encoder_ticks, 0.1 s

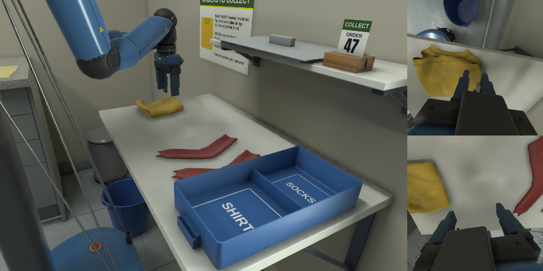R joints -38 13 95 0 -109 31, 417 50 967, 0 -1 -100, 12 -99 1, 89. L joints 13 18 74 5 -96 76, 518 298 885, -6 -10 -99, 100 -2 -6, 27. Torso joints 806. Base. Camera 73 -860 1257, 43 79 -44, 88 -47 1
1610,2196,3133,2043,812,2403,89,2197,2248,2887,2102,955,2916,27,806,0,0,2048

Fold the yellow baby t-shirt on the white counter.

1610,2196,3134,2043,812,2403,90,2188,2224,2929,2087,952,2930,29,806,0,0,2048
